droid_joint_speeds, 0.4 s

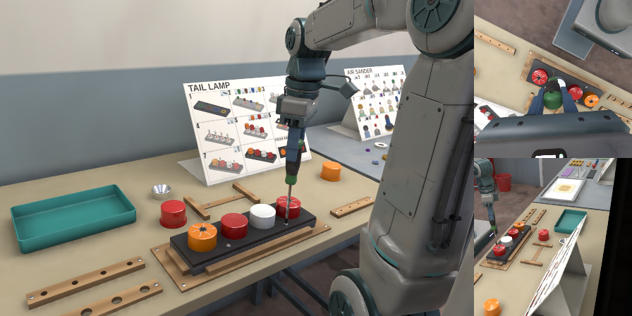R joints 22 -7 1 114 0 72 128, 374 -122 1072, 1 -1 -100, -51 86 -1, 31. Torso joints 431. Base. Camera -117 388 1351, 74 -55 -40, -57 -82 6

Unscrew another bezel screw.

[-0.15, 0.00, -0.12, 0.00, -0.01, 0.01, -1.81, 1.00, 0.000, 0.000, 0.000, 0.000]
